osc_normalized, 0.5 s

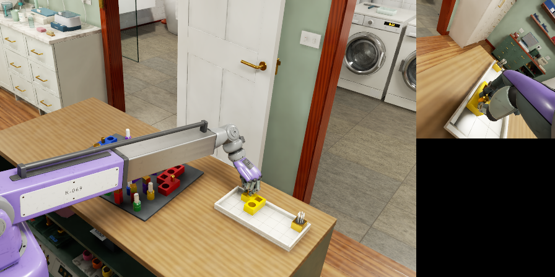R 888 -15 57, -5 0 -100, 29 -96 -1, 7, tips 15 37 122, 24 59 122, 6 59 123, -8 29 64, -17 31 56. Base. Camera 9 -814 982, 55 66 -52, 78 -62 5

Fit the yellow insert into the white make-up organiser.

[0.000, 0.000, 0.000, 0.000, 0.000, 0.000, 0.81, -0.012, -0.086, 0.031, 0.013, 0.042, 0.013, 0.007, 0.035, 0.014, 0.002, 0.002, 0.009, 0.000, 0.000, 0.000, 0.000, 0.000, 0.000]
